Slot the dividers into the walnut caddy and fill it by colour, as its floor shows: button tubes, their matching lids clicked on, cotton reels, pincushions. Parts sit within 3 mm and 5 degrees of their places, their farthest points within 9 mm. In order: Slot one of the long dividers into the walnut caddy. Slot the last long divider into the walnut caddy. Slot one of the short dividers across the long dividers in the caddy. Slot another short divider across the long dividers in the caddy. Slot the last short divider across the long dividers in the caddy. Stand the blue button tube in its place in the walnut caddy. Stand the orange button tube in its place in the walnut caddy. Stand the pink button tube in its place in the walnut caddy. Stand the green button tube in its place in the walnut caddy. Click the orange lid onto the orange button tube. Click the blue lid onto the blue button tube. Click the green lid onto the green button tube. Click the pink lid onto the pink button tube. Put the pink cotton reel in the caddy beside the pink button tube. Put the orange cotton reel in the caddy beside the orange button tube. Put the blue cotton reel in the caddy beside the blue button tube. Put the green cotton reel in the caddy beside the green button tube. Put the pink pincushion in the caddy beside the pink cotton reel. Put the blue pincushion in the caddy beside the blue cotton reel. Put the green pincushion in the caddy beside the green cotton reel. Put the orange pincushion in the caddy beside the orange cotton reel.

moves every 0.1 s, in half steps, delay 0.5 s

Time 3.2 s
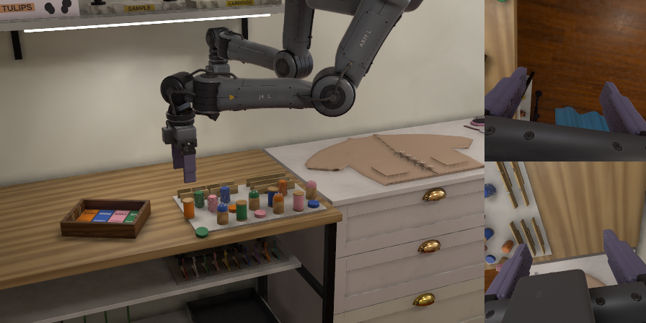C520 R480628752500600500464500593094e539584685 L464633585500600500536500407094e553577566

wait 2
Re506498512
Re511498520
Re510498521
Re507498522
Re507496522 L500500500500500500460
R497500491499502502500 L500500500500500500460
R493500475498504503500 L500500500500500500460
R482500449497510508500 L500500500500500500460
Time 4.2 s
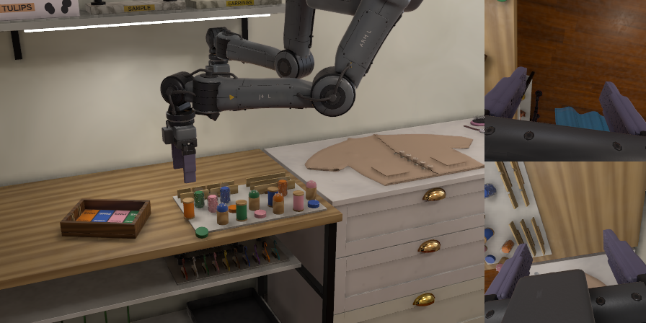C520 R480628752500600500464500593094e541584687 L464633585500600500536500407094e553577566

R472500425496520512500 L500500500500500500460
R466500408496526517500 L501500498500500500465
R464500404496528519500e510504434
R466496408495530521500e507500430 L500500500
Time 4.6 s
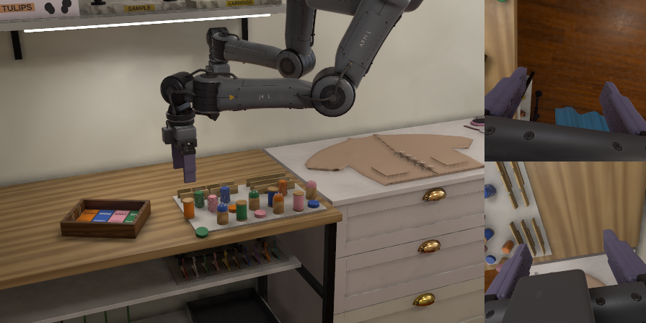C520 R480628751499600500465500594094e542583690 L464633585500600500536500407090e553577566

R467488414497530522500
R467472421498530523500
R470458428500530522500
R473438440501530520500e539500503
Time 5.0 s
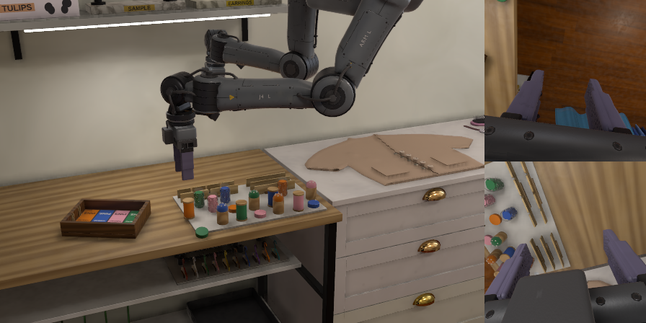C520 R474628736490600498478500597094e544585680 L464633585500600500536500407054e553577566

R478422455502530521500e552502558
R483412469504528519500
R487410476503524517500
R493426483501516513500e526472652
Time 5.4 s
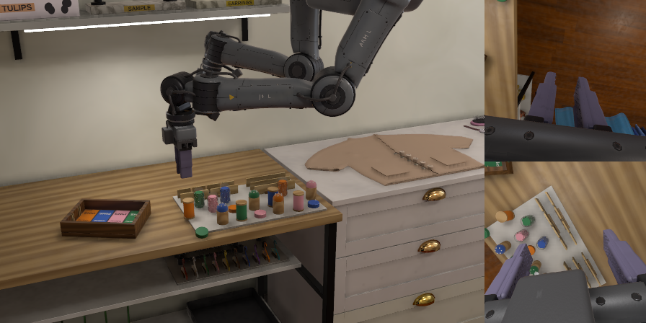C520 R466625717473596501501500600094e546584664 L464633585500600500536500407026e553577566

R495450487502510508500e507472602
R497472491e499482558
Re497494518
hold
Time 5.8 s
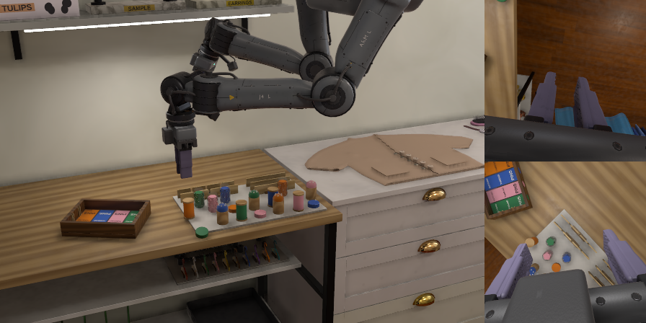C520 R461608706460591511524499597094e557584677 L464633585500600500536500407026e553577566

hold
hold
hold
L494496498499502502500
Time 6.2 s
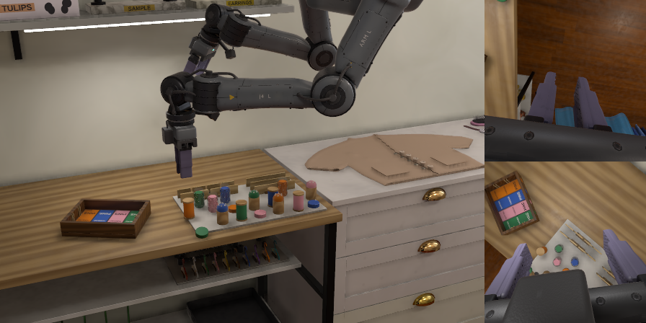C520 R460597703455588516533499594094e561578703 L464633585500600500536500407026e553577566

L481488499497504508500
L464478499494510515500
L448466501492516521500
L433452502491520528500
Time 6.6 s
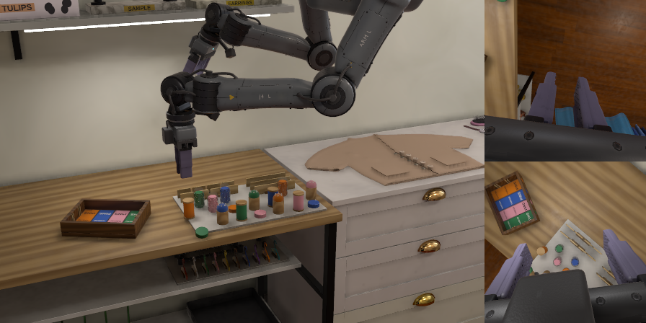C520 R460596703455588516533500595094e561578703 L464633585500600500536500407026e553577566

L424440508489526534500
L419430515487532540500
L418424523486538541500e462476447
L423420534485544543500e456468440
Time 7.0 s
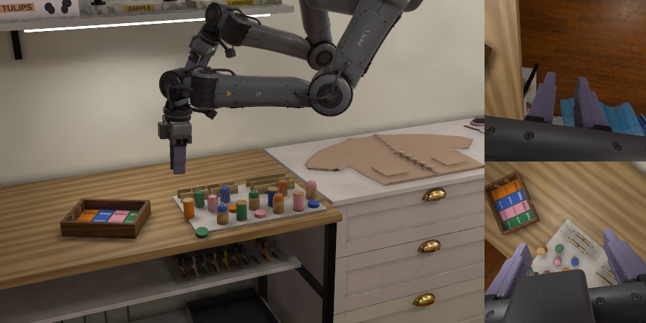C520 R460596703455588516533500595094e561578703 L459629585492600497530500405026e551576565

L433418541483550542500e457462439
L450426548483554539500e458454434
L468440553482560534500e457446432
L489460548480564525500e460440428
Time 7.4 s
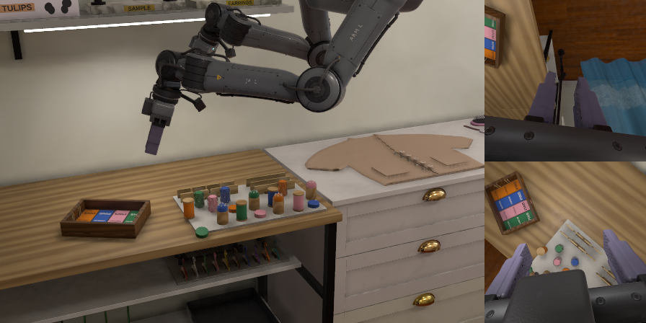C520 R460596703455588516533500595094e561578703 L442615588464593493509497400026e545573557

L508478537477564518500e462432428
L517488517478558511500e466426430
L524496497477552506500e469418432
L532506476477548498500e474412436
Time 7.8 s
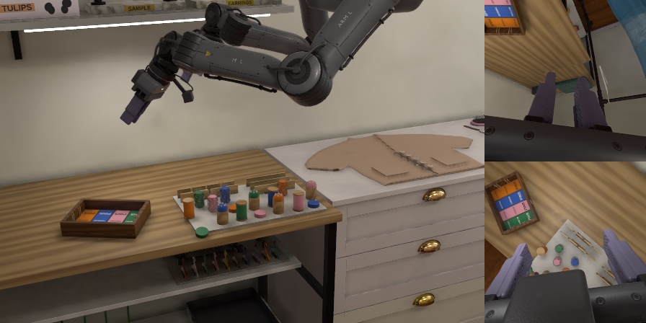C520 R460596703455588516533500595094e561578703 L429599598437577502474481405026e535565544

L540516452477544491500e483408437
L547524428476538486500e491408440
L554526408475530480500e495404443
L561526391475524476500e502402448
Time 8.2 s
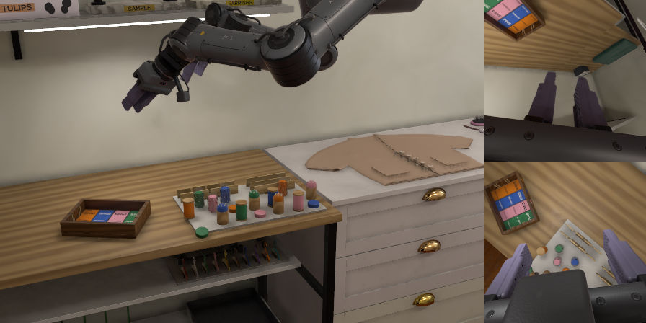C520 R460596703455588516533500595094e561578703 L431594604432571520439461431026e526550528

L564522379475518473500e510410454
L567516371477512470500e517416458
Re499502502 L571506369480506469500e521416463
L573498370483500469500e524420465
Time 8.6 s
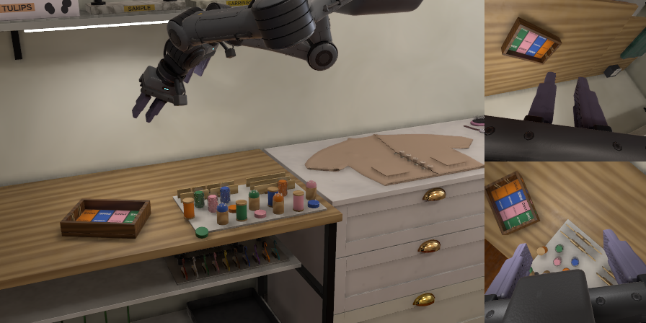C520 R460596703455588516533500595094e561578703 L440598592445579526419456461026e522530515

L573494380486496471500e525430474
L570488393489494473500e530438474
L567484403490494476500e529446479
L561482418492492477500e526452484
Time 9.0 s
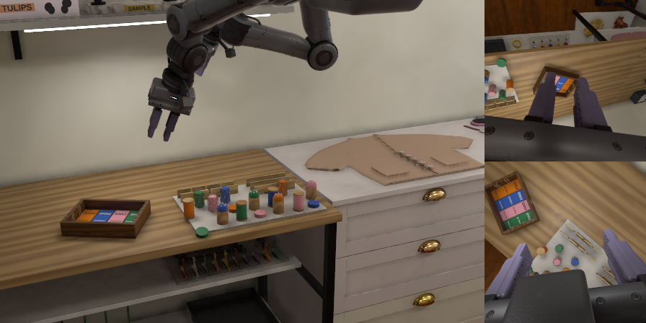C520 R460596703455588516533500595094e561578702 L454602565465592516408468478026e524511504

L554484433494490481500e518462491
L544486448496492485500e520472489
L535488461496494488500e516480491
L524492475498496492500e511484495
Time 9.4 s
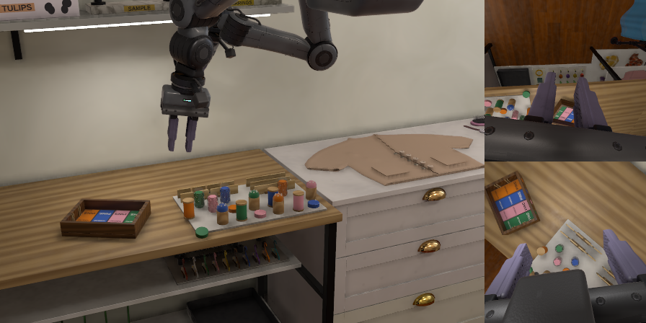C520 R460596703455588516533500594094e561578704 L470600539484599506404486478026e530495497

L514496487
hold
hold
hold
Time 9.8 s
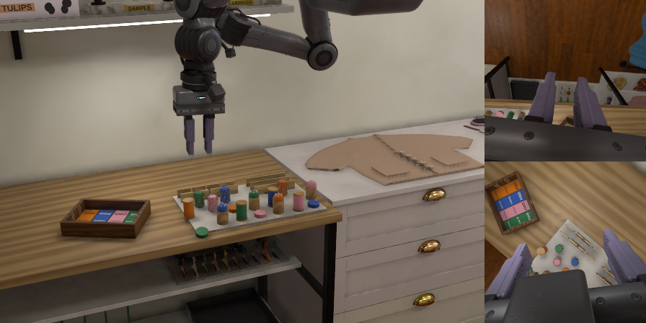C520 R460596703455588516533500595094e561578703 L481597524497600501404497472026e536486493

L500500500
hold
R500504500e498506499 L500504500
R500514500e498514499 L500514500e496512502
R500522500e498522499 L500522500e496522502
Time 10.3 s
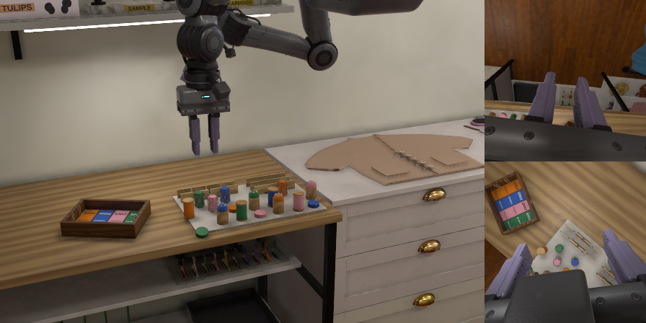C520 R460596703455588516533500595094e561578703 L483596522500600500404500471026e537484492

R500528500e499530502 L500528500e499530502
R500536500e500538500 L500536500e500538500
R502544501e500544493 L500544500e497544501
R500550500e502548480 L500550500e496548502
R500548500e501546484 L500548500e497546501
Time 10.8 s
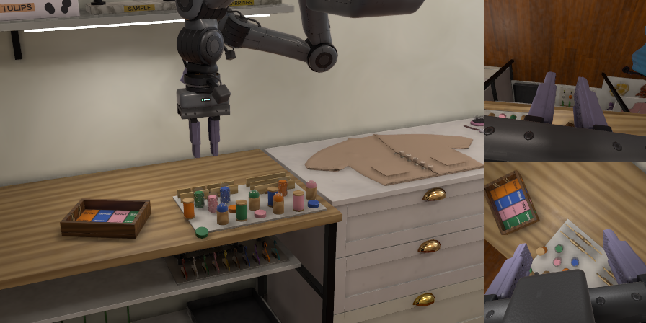C520 R460599703455588516533500595094e561579703 L483598522500600500404500471026e537485493

R500544500e500542493 L500544500e497542501
R499538502e499538502 L500538500e500538500
R500538500e499538502 L501536498e500538500
R502536501e499538504 L500536500e500538500
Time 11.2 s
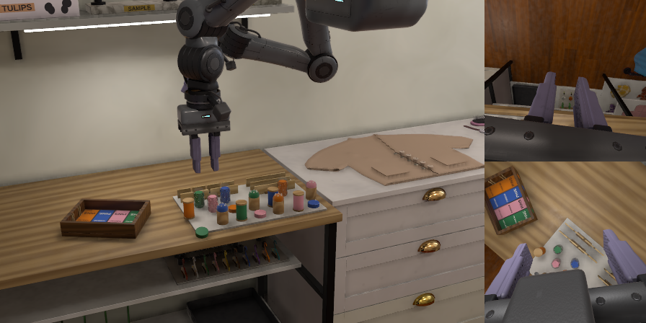C520 R460607703455588516533500595094e561587702 L483607522500600500404500471026e537493493

R502540501e500540500 L500540500e499540502
R500538500e499540502 L500538500e499540502
R498540499e499540497 L500540500e499542502
R500540500e499540497 L500538500e499540502
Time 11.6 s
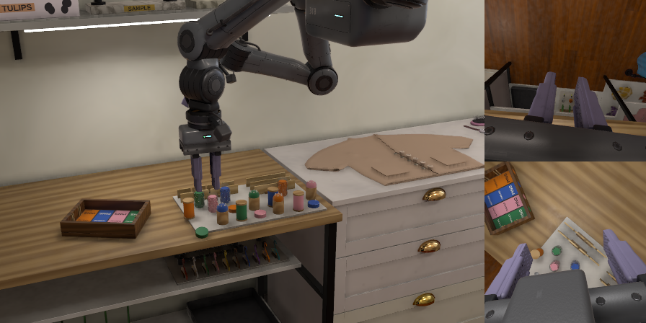C520 R460617703455588516533500595094e561597699 L483617522500600500404500471026e537503493

R500538500e499540502 L500538500e499540502
R500536500e498538506 L500536500e500540500
R502538501e499538504 L500538500e500540500
R500542500e501540496 L500542500e499540502
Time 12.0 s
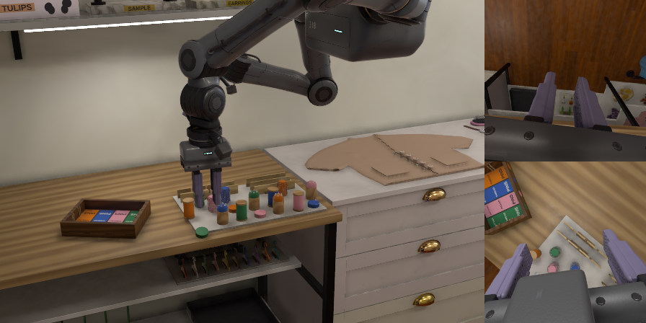C520 R460626703455588516533500595094e561605699 L483625522500600500404500471026e537512493

R500540500e499540497 L500540500e499540502
R500536500e499538502 L500536500e499538502
R500536500e499538504 L500536500e500538500
R500540500e499540502 L500538500e499540502
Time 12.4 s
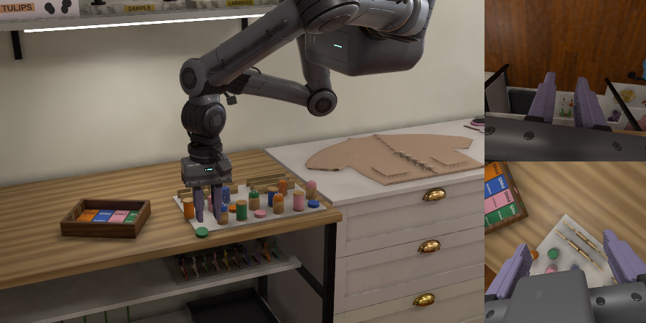C520 R460634703455588516533500595094e561614700 L483634522500600500404500471026e537520493

R500540500e500540500 L500540500e499540502
R500540500e500540500 L500540500e499540502
R500538500e499540502 L500538500e500540500
R500540500e500540500 L500540500e500542500
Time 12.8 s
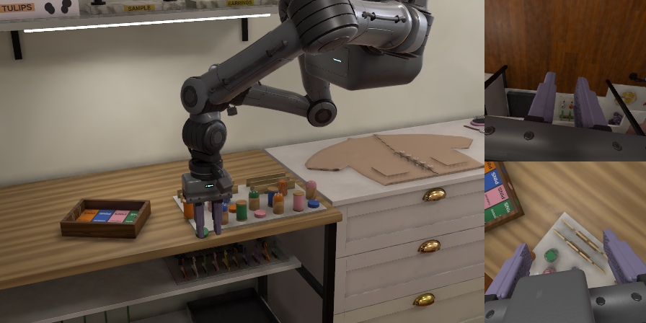C520 R460643703455588516533500595094e561623699 L483642522500600500404500471026e537529493

R500540500e500540500 L500540500e500540500
R500540500e500540500 L500540500e499540502
R500540500e500540500 L500540500e499542502
R500540500e499540502 L500540500e500542500
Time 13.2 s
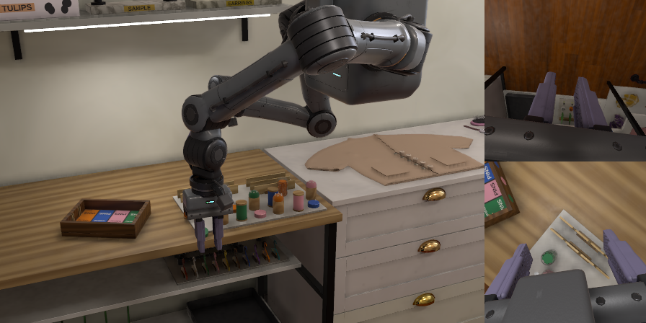C520 R460652703455588516533500595094e561632700 L483651522500600500404500471026e537538493

R500536500e498538510 L500536500e500538500
R500528500e496532527 L500528500e503532499
R500518500e498522520 L500518500e502522501
R500508500e499512504 L502510501e500512500
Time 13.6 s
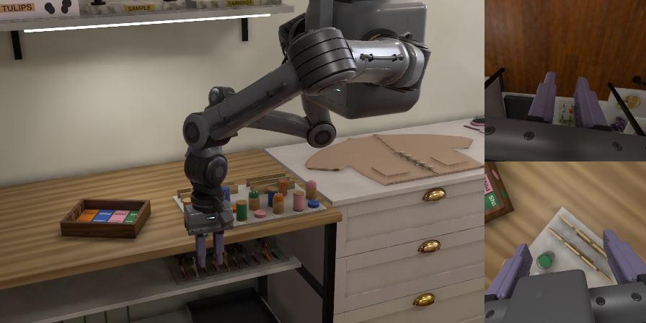C520 R460661703455588516533500595094e561640700 L483660522500600500404500471026e537547493

Re501504496 Le499504502
hold
R500502500
hold
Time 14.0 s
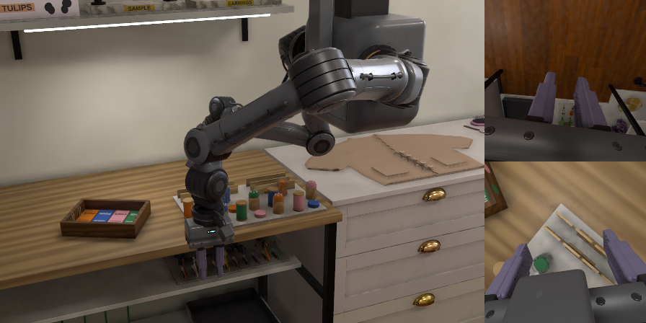C520 R460668704455588516533499595094e561649702 L483667522500600500404500471026e537555493

hold
B500500499
B500500494
B500500488
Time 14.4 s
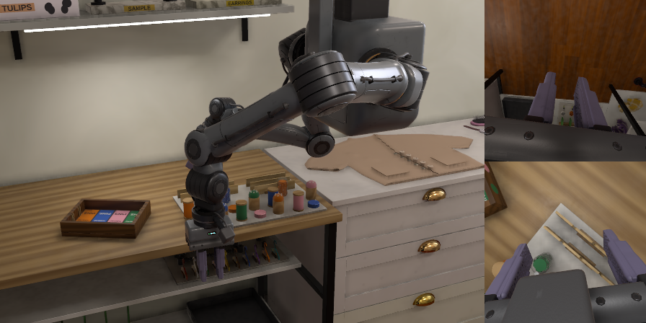C520 R460668703455588516533500595094e561650703 L483668522500600500404500471026e537556493

B500500481
B500500474
B500500467
B500500461
B500500455
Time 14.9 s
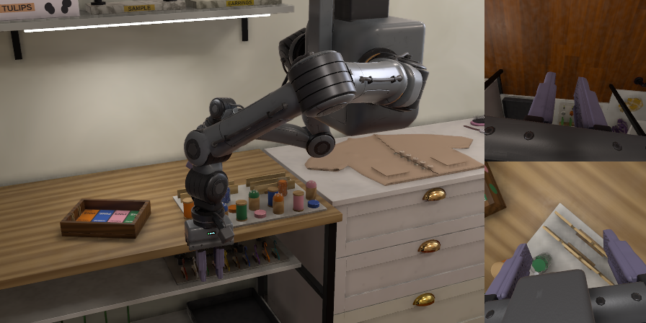C520 R461668704455588516533500594094e562650703 L483668523500600500404500472026e536556493

B500500449
L500500500 B500500444
B500500439
B500500435
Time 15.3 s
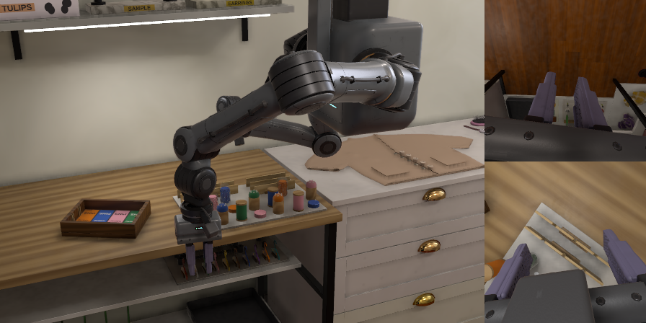C520 R467668713456588520540500591094e568650704 L475668530500600500402500479026e527556496

B500500431
B500500427
B500500424
B500500422
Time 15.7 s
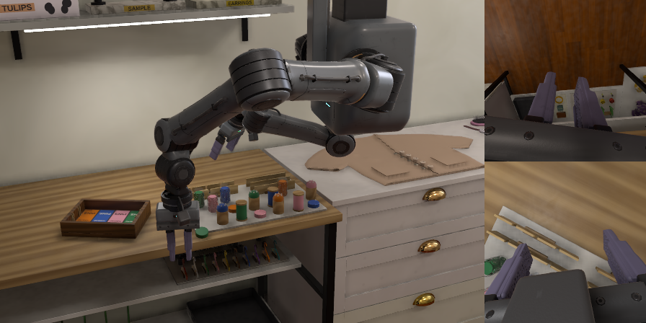C520 R483668728460588526554500584094e581650704 L463668546500600500400500495026e508556505

B500500420
B500500418
B500500417
B500500417
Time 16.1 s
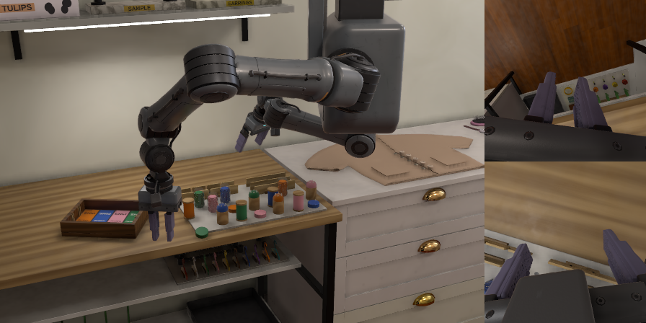C520 R508668745466588534571500571094e598650700 L450668572500600500401500516026e485556522

B500500418
B500500419
B500500419
B500500421
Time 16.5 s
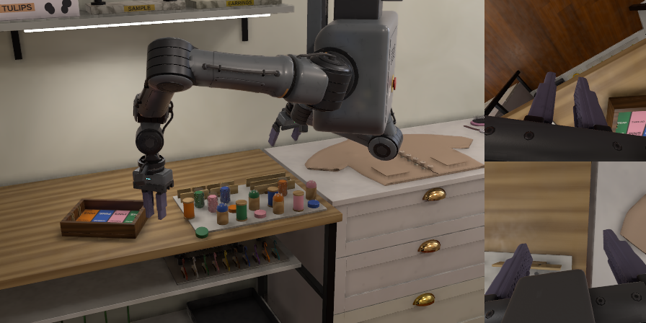C520 R540668758476588541586500552094e617650692 L441668604500600500408500540026e464556547

B500500425
B500500428
B500500431
B500500435
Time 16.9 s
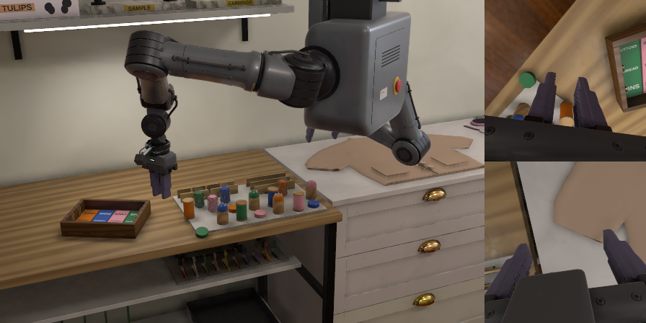C520 R576668762487588546596500528094e634650679 L442668638500600500421500561026e449556577

B500500440
B500500445
B500500450
B500500456
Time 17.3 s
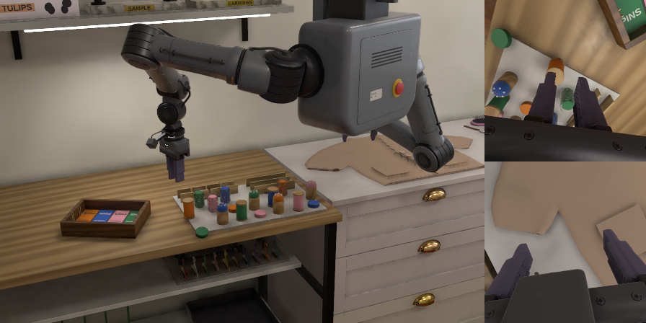C520 R609668758498588548600500505094e646650664 L450668669500600500438500578026e442556608

B500500462
B500500469
B500500475
B500500482
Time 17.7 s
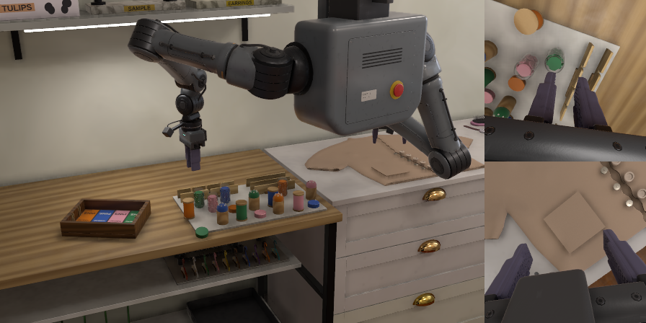C520 R634668749507588547599500486094e653650650 L461668691500600500453500588026e442556633

B500500488
hold
hold
hold
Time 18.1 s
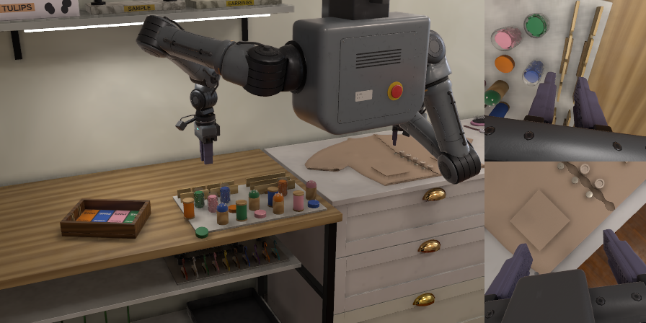C520 R649668741512588546597500474094e656650640 L470668705500600500464500593026e445556649

L498512496e493518495
L496528492499498502500e489538495
L491548489499496502500e487556494
L487564484500494500500e488556492
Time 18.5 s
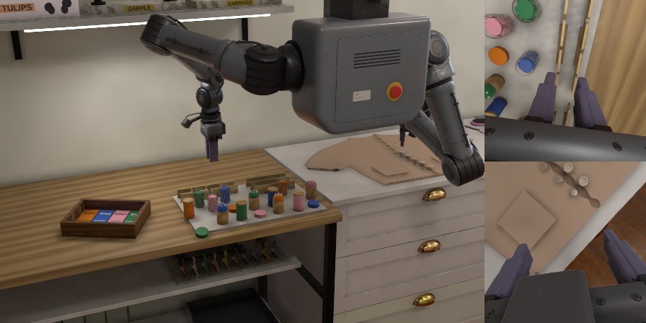C520 R654668738514588546596500470094e657650637 L474668709500600500468500595026e446556654

L489574485e492556494
L494574491500498500500e498564496
L498570496500498500500
L498562499
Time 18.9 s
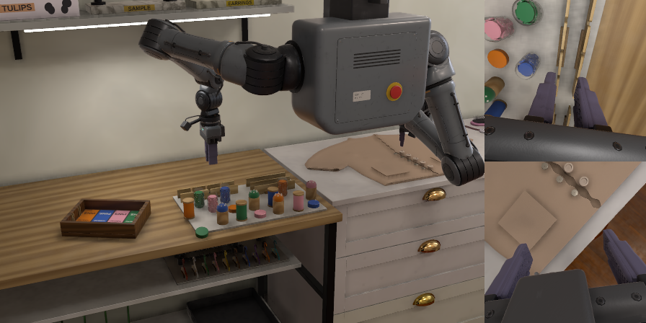C520 R654669738514588546596500471094e657650637 L473671708500600500467500595026e445560653

L499546502
L500530500
L500512500
hold
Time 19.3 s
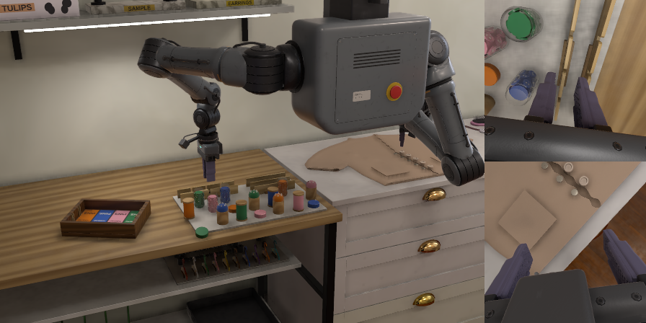C520 R654669738514588546596500470094e657650637 L471686705500600499465500594026e443574652

hold
L500500500500500500474
hold
hold
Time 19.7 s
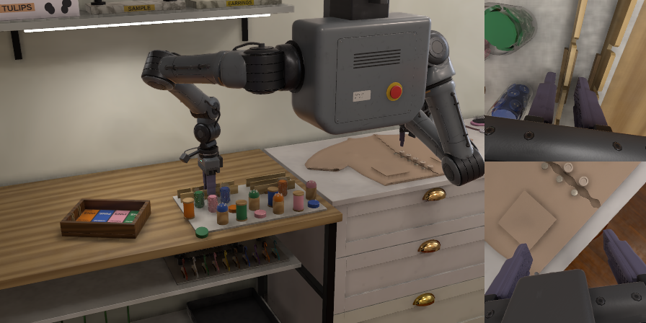C520 R654669738514588546596500471094e657650637 L471697705500600500464500593026e445581654

hold
hold
hold
hold
hold
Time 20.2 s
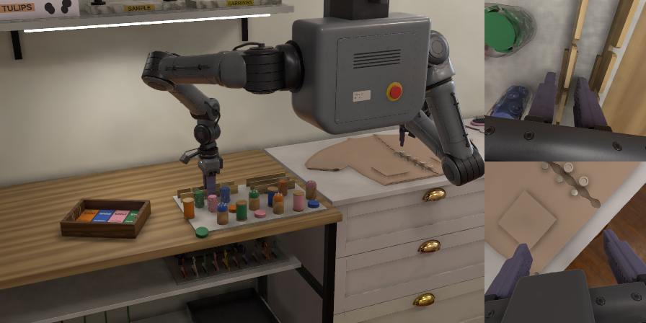C520 R654669738514588546596500471094e657650637 L471697705500600500464500593022e445581654

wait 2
L500486500
L497468498
L487444494
L477424487e477450470
L454424471500504500500
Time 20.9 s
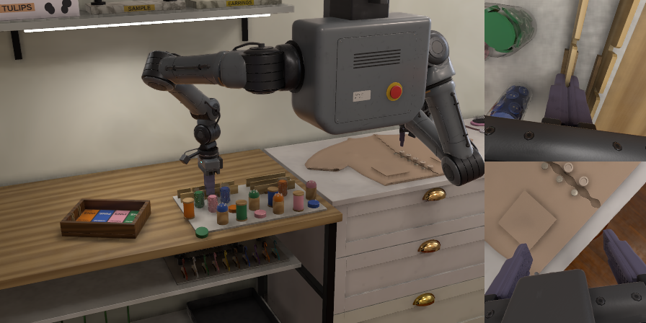C520 R654669738514588546596500471094e657650637 L471697705500600500464500593004e445581654

L436438456500508500500
L421462445499512502500e463490416
L413482442499514502500
L410494440499516502500
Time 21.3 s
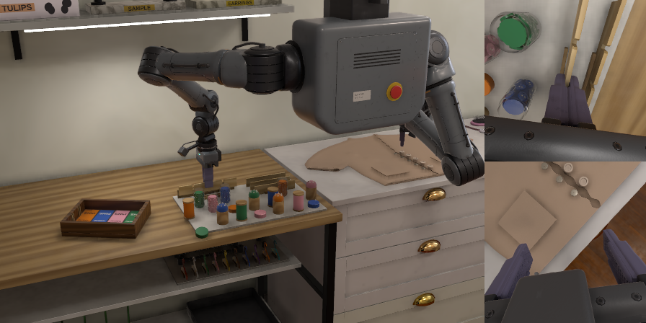C520 R654669738514588546596500471094e657650637 L469688704500600500464500593004e443577651

L410498440499518502500
L410500440499520502500e485512427
L410500440499520502500e489512429
L410500440499520504500e493504437
